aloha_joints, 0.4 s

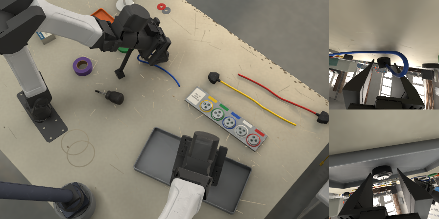R joints 34 -9 143 9 85 1, 308 -116 20, 46 40 -79, -59 81 7, 66. L joints 8 4 138 -12 86 -3, 450 234 24, 75 -18 -64, 23 97 0, 50. Camera 64 -371 1068, 24 38 -89, 80 -60 -4
[0.146, 0.061, 2.408, -0.206, 1.506, -0.051, 0.67, 0.591, -0.164, 2.492, 0.166, 1.490, 0.014, 0.87]

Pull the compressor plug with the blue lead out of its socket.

[0.146, 0.019, 2.392, -0.113, 1.506, -0.051, 0.67, 0.591, -0.206, 2.464, 0.276, 1.491, 0.014, 0.88]
